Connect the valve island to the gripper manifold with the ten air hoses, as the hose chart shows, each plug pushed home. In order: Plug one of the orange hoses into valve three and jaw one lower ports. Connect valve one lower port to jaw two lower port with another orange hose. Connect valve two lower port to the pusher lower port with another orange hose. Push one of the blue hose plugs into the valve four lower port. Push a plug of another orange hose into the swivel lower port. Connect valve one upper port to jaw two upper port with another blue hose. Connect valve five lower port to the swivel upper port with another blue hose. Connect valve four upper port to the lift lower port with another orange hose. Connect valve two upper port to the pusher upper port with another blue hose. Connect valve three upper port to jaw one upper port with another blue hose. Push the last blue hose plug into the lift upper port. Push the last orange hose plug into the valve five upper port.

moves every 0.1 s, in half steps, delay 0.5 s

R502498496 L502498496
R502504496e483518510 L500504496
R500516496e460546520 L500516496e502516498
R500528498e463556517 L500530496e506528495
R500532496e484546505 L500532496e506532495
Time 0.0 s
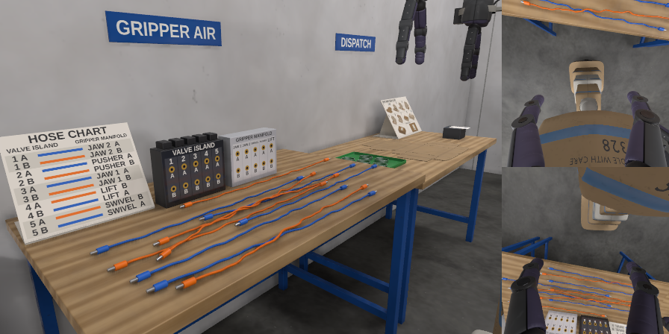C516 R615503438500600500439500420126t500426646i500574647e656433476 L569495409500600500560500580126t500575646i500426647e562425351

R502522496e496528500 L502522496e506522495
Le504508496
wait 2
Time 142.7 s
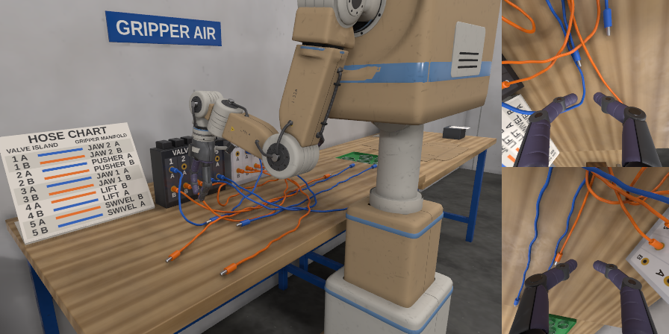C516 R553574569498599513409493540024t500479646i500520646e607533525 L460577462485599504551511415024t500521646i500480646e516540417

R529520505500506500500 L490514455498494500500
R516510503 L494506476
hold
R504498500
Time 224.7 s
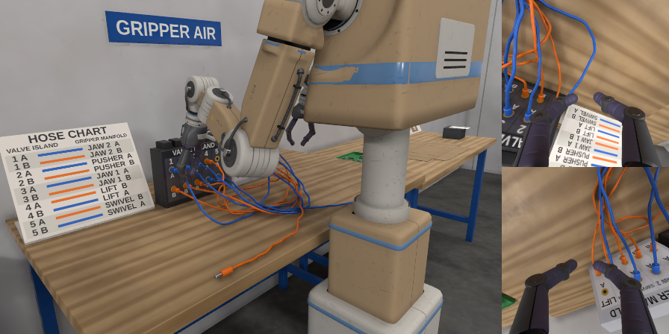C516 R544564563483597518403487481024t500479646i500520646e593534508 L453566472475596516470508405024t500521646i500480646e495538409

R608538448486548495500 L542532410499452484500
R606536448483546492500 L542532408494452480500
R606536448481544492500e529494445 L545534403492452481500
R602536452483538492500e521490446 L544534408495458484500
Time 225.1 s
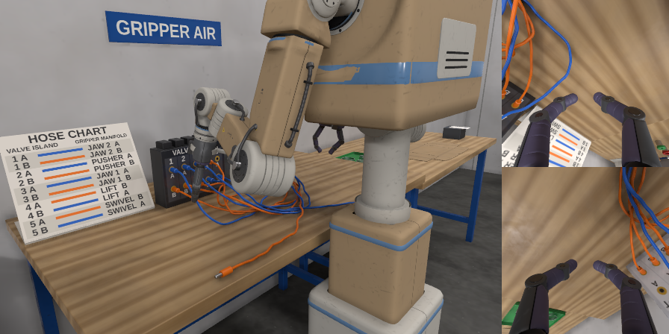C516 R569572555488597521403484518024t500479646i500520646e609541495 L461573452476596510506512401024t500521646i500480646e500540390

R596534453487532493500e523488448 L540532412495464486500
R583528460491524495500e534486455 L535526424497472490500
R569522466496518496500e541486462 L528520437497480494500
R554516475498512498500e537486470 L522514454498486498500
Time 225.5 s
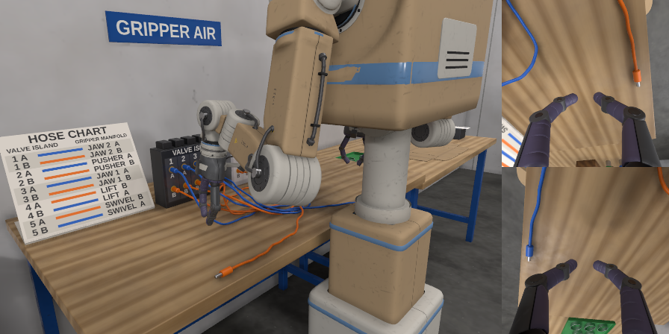C516 R592580544498599513415491552024t500479646i500520646e621542481 L470581433486599502543508410024t500521646i500480646e508539376

R539512482498508498500e528490479 L515512466498492500500
R519506492e521494492 L507506483
Re516498501
hold
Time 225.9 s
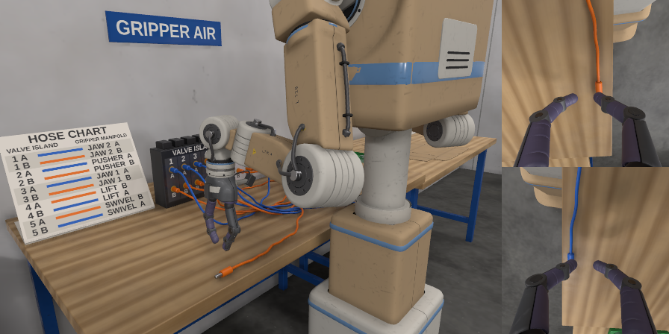C516 R610587535503600504428499570024t500479646i500520646e626540469 L478587415495600498564501423024t500521646i500480646e520537367

R500498500
hold
L502498500
hold
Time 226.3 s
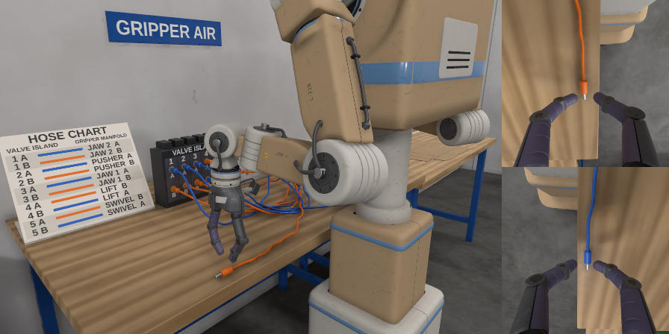C516 R617589531504600503432500573024t500479646i500520646e632537465 L481589409496600497568501426024t500521646i500480646e527534363

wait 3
R500498502 L500498500
R498500502 L500498502
hold
L500498500
hold
Rt500501500i500499500 Lt500498500i500501500
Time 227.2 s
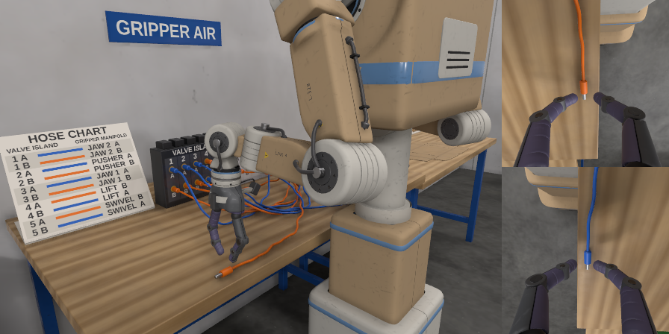C516 R617589531504600503432501573024t500479646i500520646e633537465 L481590409495600496567500426024t500521646i500480646e527534363

R498504500507500493500t500502499i500497499 L505504506494498505500t500497499i500503499
R490512497517498484500t500507498i500490497 L512512517485500515500t500493498i500509497
R483520492522496480500t500503499i500496499 L516518521480500522500t500497499i500504499
R481524486524494478500t500506498i500491497 L518522518476500524500t500494498i500509497
R491528487522496480500t500500501i500500501 L513526511478500522500t500499500i500501500
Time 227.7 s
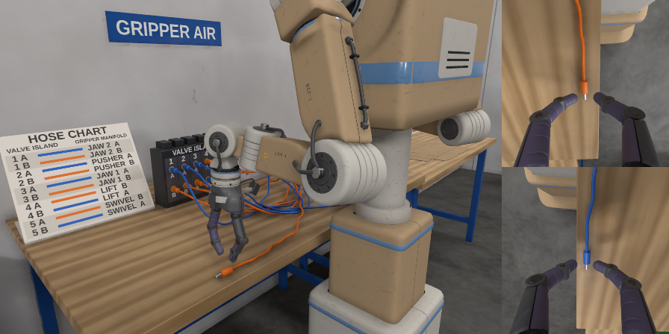C516 R617590532504600503432501573024t500479646i500520646e633537465 L481590409495600496567500426024t500521646i500480646e527534363

R497530494517498484500t500504499i500493498 L507528507486500517500t500503501i500496502
R500526496509498491500t500497502i500506503 L505524506493500509500t500504502
R500520496t500498501i500503502 L504518500498500502500t500502501i500497502
R502512496t500501501i500500502 L504510498t500496501i500503501
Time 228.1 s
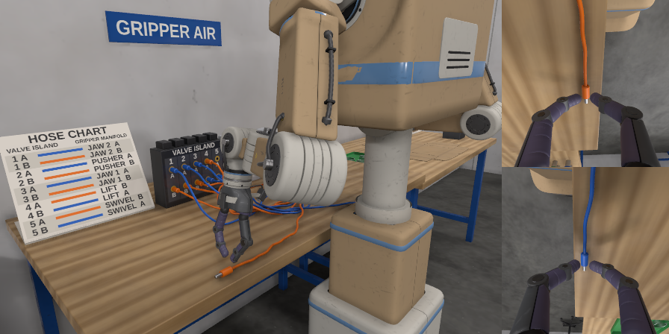C516 R615593531517597516431500572013t500484645i500514645e651534473 L483593412484597485568500426013t500515645i500486645e512531357

Rt500504501 L502504498
Ri500496500 Lt500495500i500505500
Rt500504500i500495500 Lt500494500i500505500
R500500500t500506500 Lt500494500i500505500
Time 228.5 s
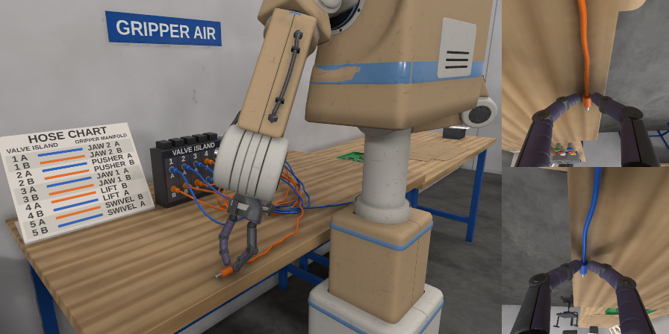C516 R614598530527592527429500570010t500485645i500512645e662530499 L484598414473593475568500426016t500517646i500484646e495530362

Ri500495500 Lt500495500i500505500
Rt500501500i500499500 Lt500494500i500506500
Rt500507497i500490496 Lt500495498i500507498
Rt500508497i500489496 Lt500491496i500511495
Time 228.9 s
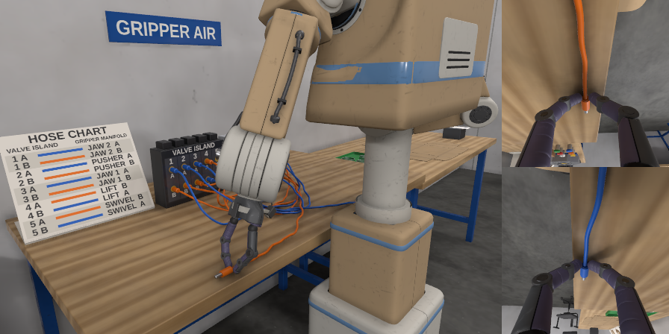C516 R614599530526593527429500571007t500487646i500511646e662530500 L484599413473593475568500426008t500513646i500488647e495530362

Lt500490496i500512495
Ri500490496
hold
hold
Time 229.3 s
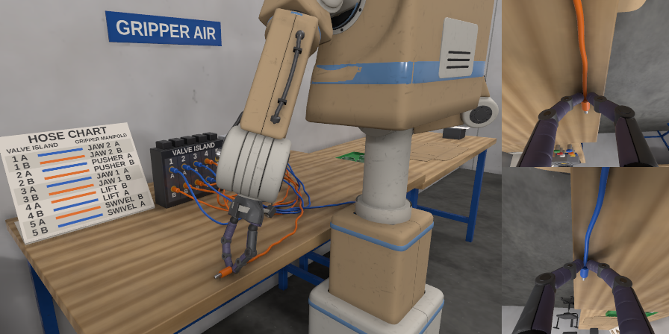C516 R614599530526593527429500571004t500489647i500509647e662530499 L484599413473593475568500426003t500510648i500490648e495530362

R500486500 L500486500
R498468502 L498468502
R485454507502492500500 L489454515500510500500t500491496
R467450517502480500500 L481450530500522500500
R448456529502466500500 L472456545498534502500
